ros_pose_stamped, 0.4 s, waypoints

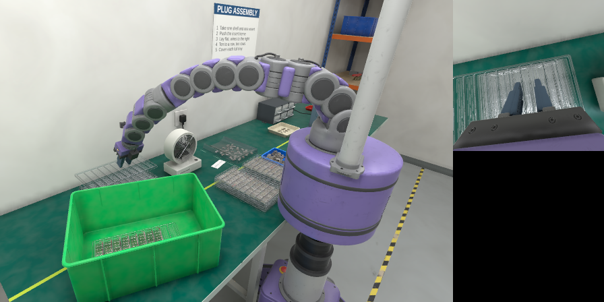R 773 236 876, 50 -8 -86, -18 -98 -1, 27. Base. Camera -40 865 1434, 42 -79 -45, -86 -50 7
pose: {position: {x: 0.7734, y: 0.2355, z: 0.8759}, orientation: {x: 0.961, y: -0.089, z: 0.260, w: 0.018}}
gripper: {position: 0.0269}
base: {forward: 0.0000, left: 0.0000, turn_left: 0.000}

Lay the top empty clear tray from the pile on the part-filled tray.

pose: {position: {x: 0.7261, y: 0.2770, z: 0.9551}, orientation: {x: 0.961, y: -0.125, z: 0.245, w: 0.029}}
gripper: {position: 0.0232}
base: {forward: 0.0000, left: 0.0001, turn_left: 0.000}
